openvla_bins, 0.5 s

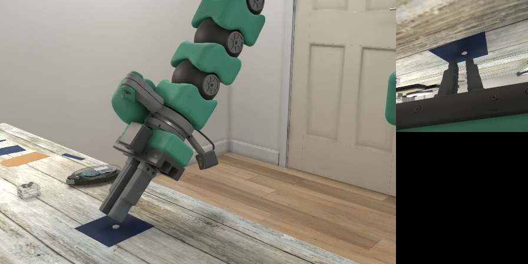R -113 104 638, -51 83 -23, 63 19 -75, 14. Camera 292, 0 -96 -26

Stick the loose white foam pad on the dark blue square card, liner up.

126 133 132 128 128 128 33
